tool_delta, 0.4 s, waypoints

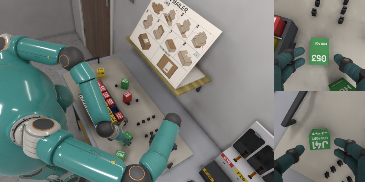R 204 895 420, 0 100 0, -95 0 32, 57, tips 0 -38 145, 12 36 147, -12 36 147. L 21 916 480, 33 88 33, 71 0 -70, 55, tips 0 36 145, 12 -36 146, -12 -36 146. Base. Camera 990, 7 76 65, 100 -10 0

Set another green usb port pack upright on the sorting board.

R500500500500500500499t500500500i500500500m500500500 L480499539500500500489t500494500i500506500m500506500 B500500500
